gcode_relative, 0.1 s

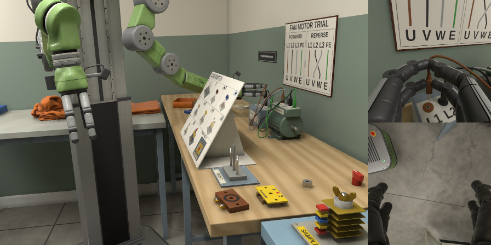R 554 -259 195, 8 6 -100, 98 -20 7, 126, tips 18 -74 147, 18 74 147, -18 74 147, -18 -74 147. L 247 686 157, 77 64 -1, 64 -77 0, 0, tips 18 2 146, 18 -6 146, -18 -11 145, -18 10 145. Base. Camera 1288 -440 381, -82 52 -24, 55 84 -4

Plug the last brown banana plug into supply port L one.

T2 G91 G1 X-1.7 Y-0.5 Z-2.1 A0.4 B0.2 C0.0 S0.0
